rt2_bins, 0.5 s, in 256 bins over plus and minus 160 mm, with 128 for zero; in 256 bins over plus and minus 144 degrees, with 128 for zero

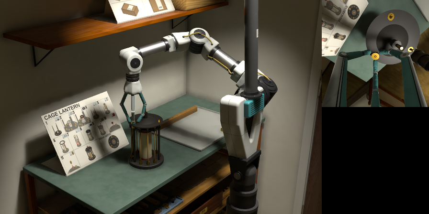R 508 150 233, 0 0 -100, -99 -15 0, 31, tips 0 -22 200, 19 11 199, -19 11 200. Base. Camera -777 1592 1108, 57 -73 -38, -79 -61 0

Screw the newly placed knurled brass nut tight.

0 128 128 128 128 128 128 249 128 141 124 113 120 123 143 120 123 128 128 128
